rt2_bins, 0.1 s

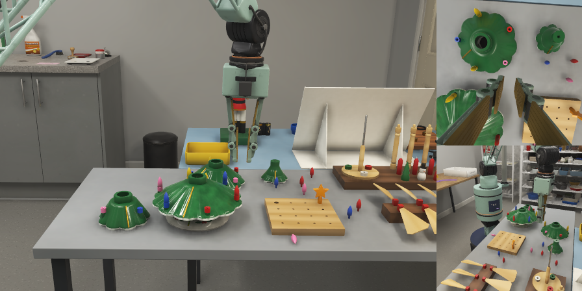R 853 -55 124, -2 1 -100, 53 -85 -1, 25. Base. Camera -134 -677 513, 78 55 -30, 58 -81 1

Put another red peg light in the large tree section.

0 144 117 125 128 128 110 219 128 128 128
